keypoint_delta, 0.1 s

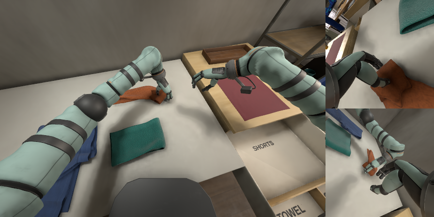R 155 341 323, -24 97 9, -91 -26 31, 30, tips 12 18 104, 18 61 105, 3 61 105. L -4 454 365, -19 97 12, -82 -22 52, 40, tips 12 -13 105, 18 -66 106, 3 -66 105. Base. Head 0 42. Camera 1233, 0 84 54, 100 0 0

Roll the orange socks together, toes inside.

R500500500496499502504501499t500500500i500500500m500500500 L497503502507502494490497506t500495500i500506500m500505500 B500500500
